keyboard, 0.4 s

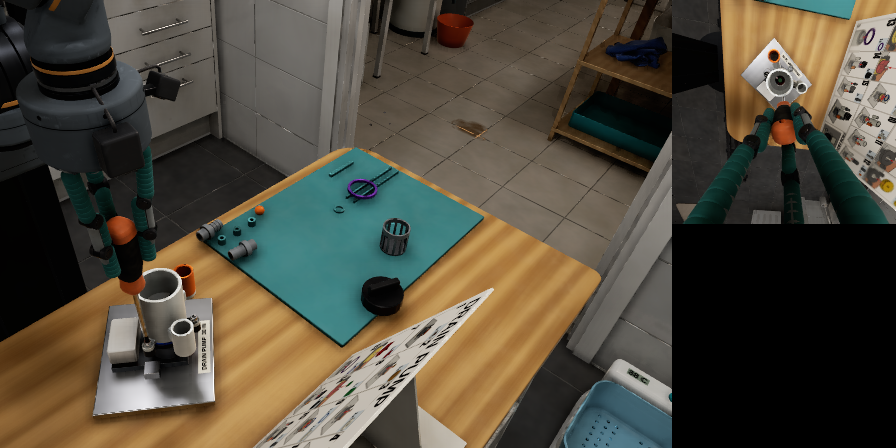R -192 435 436, 3 100 0, 98 -3 18, 31. Base. Camera 672, 5 65 75, 100 -8 0

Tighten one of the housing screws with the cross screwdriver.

> f1 w1 e50 x12
